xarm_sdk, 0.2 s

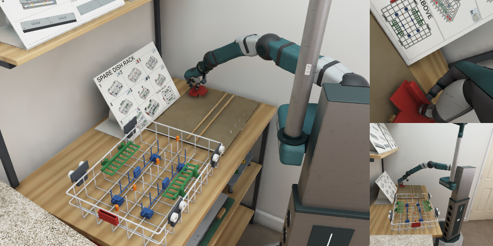R 606 554 40, 31 -12 -95, 36 93 0, 1, tips 15 34 124, 17 56 126, 6 44 68. Base. Camera -1023 374 998, 80 11 -58, 14 -99 0
arm.set_servo_cartesian([606.2, 554.0, 40.3, -180.0, 19.1, 159.1])
arm.set_gripper_position(12)
arm.move_thumb(15.4, 33.6, 124.1)
arm.move_index(16.7, 55.7, 125.7)
arm.move_middle(6.4, 44.1, 68.4)
base.move(0.0, 0.0, 0.0)

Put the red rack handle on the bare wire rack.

arm.set_servo_cartesian([605.6, 553.6, 48.0, -179.7, 18.7, 158.7])
arm.set_gripper_position(0)
arm.move_thumb(16.3, 43.3, 121.4)
arm.move_index(17.7, 46.5, 122.3)
arm.move_middle(6.4, 44.0, 65.9)
